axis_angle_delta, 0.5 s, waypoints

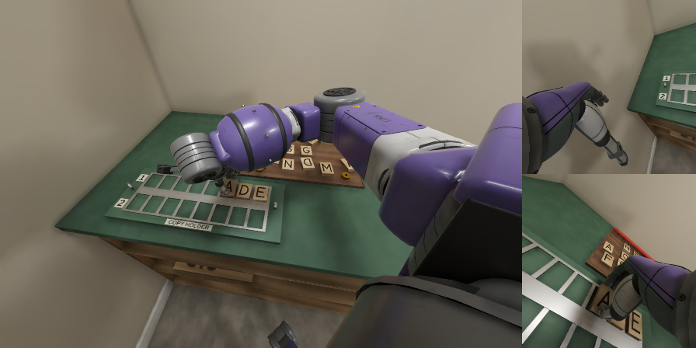R 468 -190 53, -2 -5 -100, 65 -76 3, 41, tips 15 18 125, 23 74 125, 6 74 125, -10 42 56. L 525 251 247, 0 0 -100, -100 0 0, 96, tips 15 12 123, 21 -106 124, 4 -106 125, -13 -107 122. Base. Head -40 47. Camera 152 -51 447, 52 -44 -73, -64 -76 0

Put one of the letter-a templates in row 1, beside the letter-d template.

right position: 0.5 -0.1 0.3; rotation: 0.25 0.95 -0.17 5.6; gripper: 2.6; thumb: 0.2 2.2 -0.5; index: -0.1 -0.9 -0.2; middle: -0.1 -1.0 -0.3; ring: 0.0 0.0 0.0
left position: 0.0 0.0 0.0
base: 0.0 0.0 0.0
